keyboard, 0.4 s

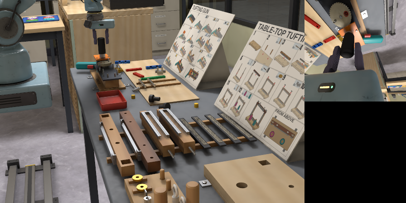R -242 318 1681, 0 100 0, -100 0 -3, 36. Base. Camera 1218, -1 33 94, 100 4 0

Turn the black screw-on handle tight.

> d5 s10 q37 x14
